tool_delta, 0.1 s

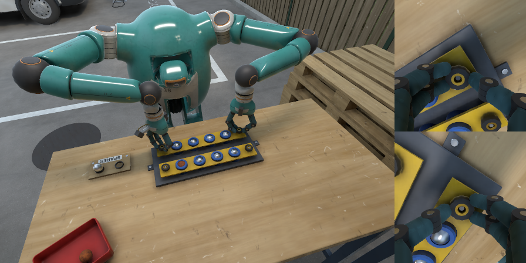R -163 588 531, -1 100 -1, -76 0 65, 20, tips 0 -19 144, 12 19 146, -12 18 145. L 138 588 607, 0 100 0, 94 0 -34, 19, tips 0 18 144, 12 -18 146, -12 -19 146. Base. Camera 1493, -4 70 71, 100 5 0

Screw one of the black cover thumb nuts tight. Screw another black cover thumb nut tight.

R501500500499500557485t500518492i500483494m500487495 L499500500500500557485t500483493i500516495m500515495 B500500500
